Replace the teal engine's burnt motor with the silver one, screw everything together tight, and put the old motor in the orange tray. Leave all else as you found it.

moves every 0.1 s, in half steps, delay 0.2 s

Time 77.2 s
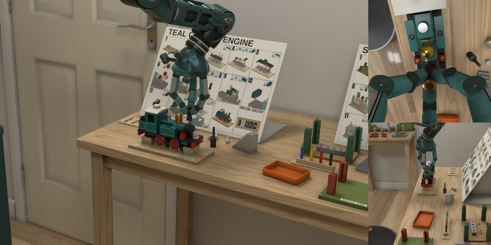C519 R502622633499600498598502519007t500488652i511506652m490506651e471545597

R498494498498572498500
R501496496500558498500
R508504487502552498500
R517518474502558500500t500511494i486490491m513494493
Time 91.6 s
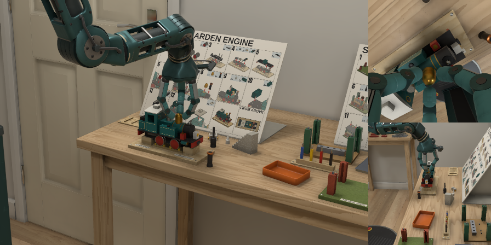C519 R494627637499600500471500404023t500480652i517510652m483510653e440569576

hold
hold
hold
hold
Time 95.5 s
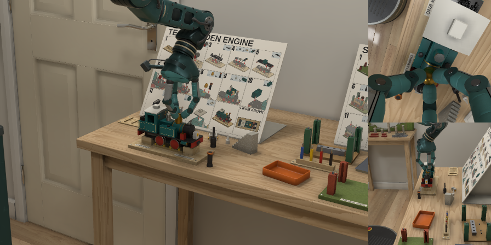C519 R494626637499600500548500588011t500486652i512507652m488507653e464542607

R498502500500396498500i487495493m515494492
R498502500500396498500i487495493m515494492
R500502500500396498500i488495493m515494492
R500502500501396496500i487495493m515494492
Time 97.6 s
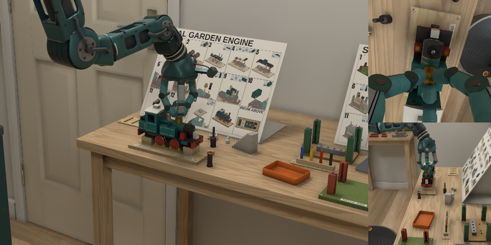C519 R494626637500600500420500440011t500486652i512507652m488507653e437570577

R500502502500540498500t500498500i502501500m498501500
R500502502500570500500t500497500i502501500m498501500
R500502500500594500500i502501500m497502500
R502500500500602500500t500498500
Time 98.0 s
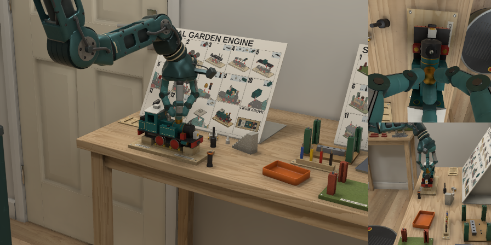C519 R494627637500600500410500456016t500483652i514508653m486508653e437569579

R502498500500604498500m499501500
R502498502500604498500i501501500m499501500
R500498502498602500500
R502500502500602502500i501501500
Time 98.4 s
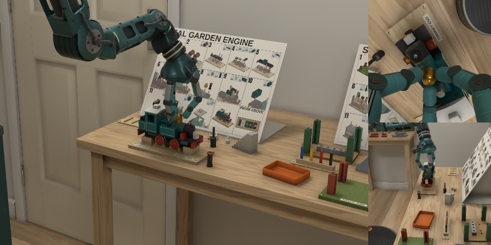C519 R494627637500600501404500526020t500481652i516509653m484509653e441565588

R502500502500604502500
R502500500500604502500
R500498500498602500500
R500498500498602502500
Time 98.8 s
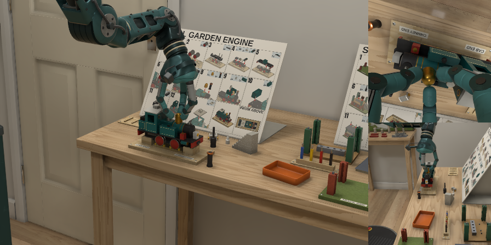C519 R494627638500600501446499584022t500480652i517510653m483510653e449557599

R500498500500602502500
R502498500502602500500
R502500500500602500500
R502500500500604502500i502501500
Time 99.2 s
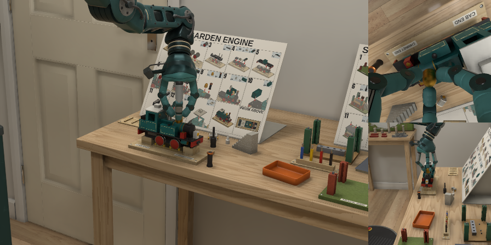C519 R494627638500600501515499599021t500480652i516509652m483510653e459547606

R502498500500604502500
R500500498500602500500
R500500498502602500500
R500500498502602500500
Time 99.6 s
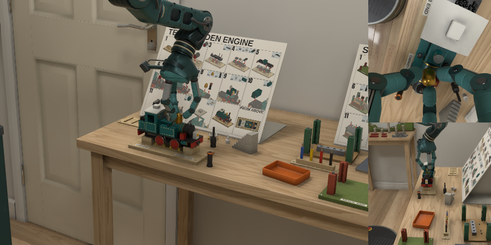C519 R494627638500600500578500563023t500480652i517510652m483510653e466543604

R500500498502604502500
R500502498502602502500i499500500
R500502500500602500500
R500500500500602500500
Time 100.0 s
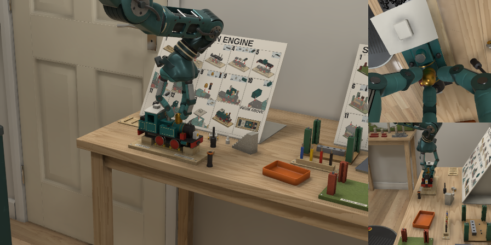C519 R494627638500600500600500495023t500480652i518510652m483510653e463553594

R498500498500604500500
R498500498502604500500
R498500500502602500500
R498500500500602500500
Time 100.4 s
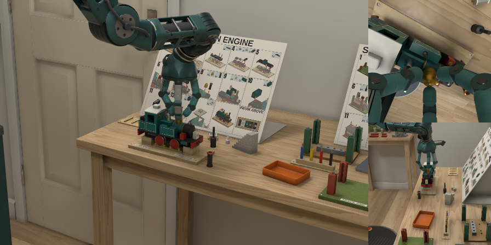C519 R494627638500600500572500430022t500480652i517510652m483510653e454562584

R500502500500602500500
R500502500500602500500
R498500500500602500500
R498500500500602500500
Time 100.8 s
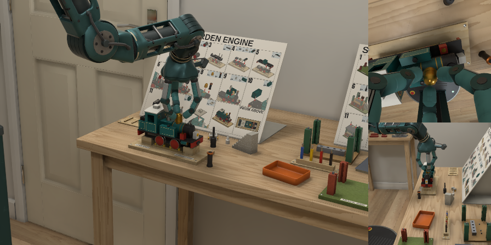C519 R495627638500600500507500400022t500480652i517510652m483510653e444568577

R498500502500582498500
R500500502500542498500
hold
R500500500500502500500
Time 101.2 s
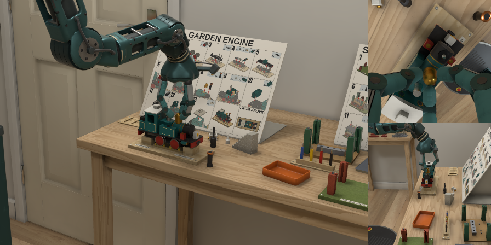C519 R494627638500600500447500415022t500480652i517510652m483510653e438570576

R500500500
hold
hold
Rt500504500i497498500m505497499
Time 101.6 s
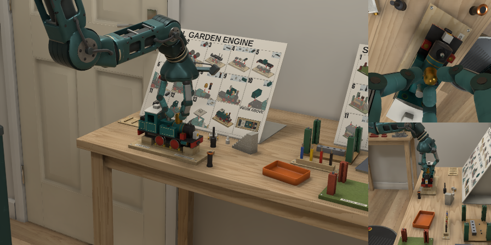C519 R494627638500600501445501416022t500480652i517510652m483510653e438570576

hold
Rt500504500i496498500
Rt500504500i496498500m504498500
Rt500504500i501500500m499500500
Rt500501500i499500500m501500500
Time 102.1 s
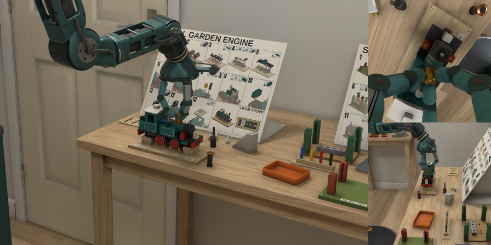C519 R494627638500600501445500416014t500485652i514508653m487508653e438570576

Rt500503498i494497497m506496497
Rt500507496i488493494m512493494
Rt500510495i485492492m515492492
Rm514492492
R500500500500490500500
R500500500500474500500
R500500500500450500500
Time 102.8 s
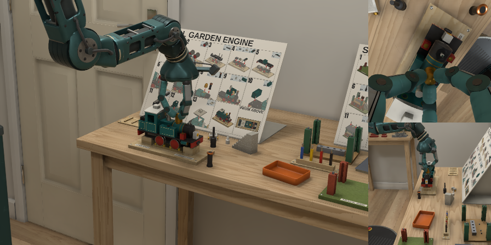C519 R494627638500600501446500416011t500487652i513508652m488507652e438570576

R500500500500424500500
R500500500500406500500
R500500502500398500500
R500500502500398500500
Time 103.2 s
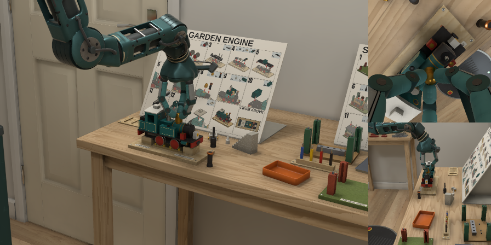C519 R494627638500600500484500401011t500487652i513508652m488507652e443568577

R500500502500398500500
R500500502500398500500
R500500502500396500500
R500500502500396502500
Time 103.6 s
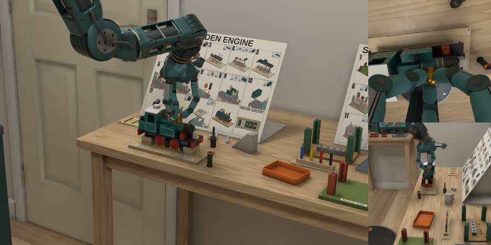C519 R494627637501600500553500415011t500487652i513508652m488507652e453563583

R498502502500398500500
R498502502498398500500
R498502502498398500500
R498502502498398500500
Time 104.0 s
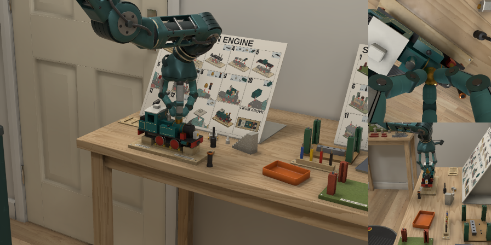C519 R494627637500600501596500472011t500487652i513508652m488507652e462554592

R498500502498396500500
R498500502498396500500
R498502502498396500500
R498502502500396498500
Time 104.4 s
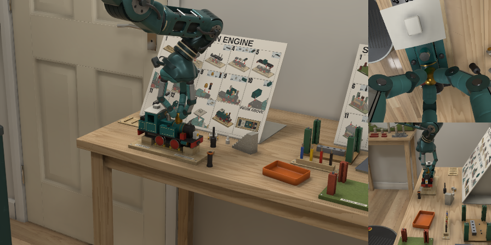C519 R494626637500600501591500542011t500487652i513507652m488507652e466544603

R498502502500396498500
R498502502498398498500
R498502502498396498500
R498502502500396498500
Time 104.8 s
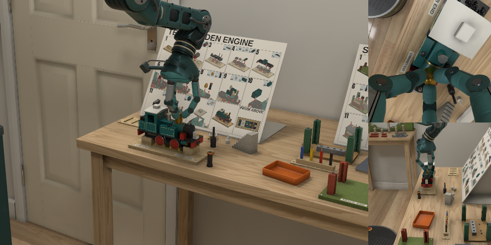C519 R495626637499600501540499592011t500487652i513507652m488507652e461545606

R498502502500396498500
R498502502501396496500
R498502502501396496500
R498502500501396496500
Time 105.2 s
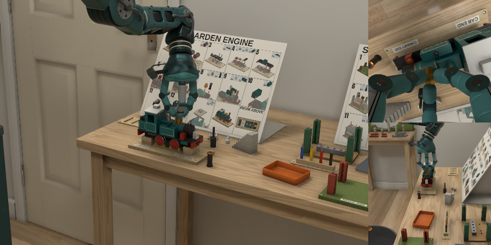C519 R495626637498600501469499595011t500487652i513507652m488507652e451555601

R498502502501396496500
R500502502501396496500
R500502502500396498500
R500502500500396498500
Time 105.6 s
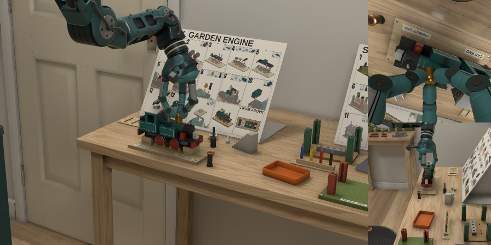C519 R495626637499600500414499551011t500487652i513507652m488507652e442564590

R498502500502396498500
R498502502502398498500
R500502502502398498500
R500502502503418496500
